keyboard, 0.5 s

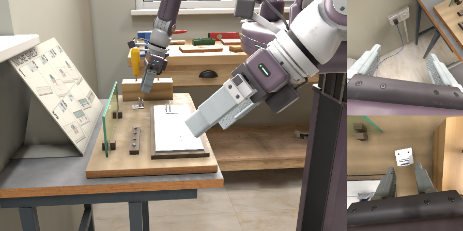R -104 317 1168, -32 94 -6, -19 0 98, 40. L 53 174 456, -69 69 19, 47 24 85, 94. Base. Camera 1190, 0 34 94, 100 1 0

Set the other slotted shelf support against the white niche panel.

R> a6 f20 s2
